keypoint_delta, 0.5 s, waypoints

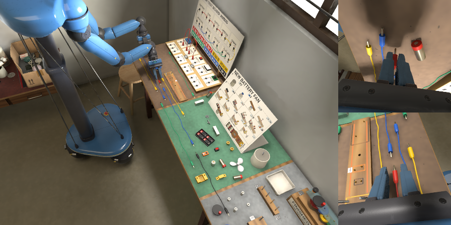R -69 1293 1299, 27 64 -72, -94 0 -35, 25. L -174 1287 1577, 13 93 -35, 94 -1 33, 10. Base. Camera 1339, 0 80 61, 100 0 0

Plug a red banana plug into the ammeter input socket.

R503527499493500498508500503 L500500500491501497510500503 B500500500
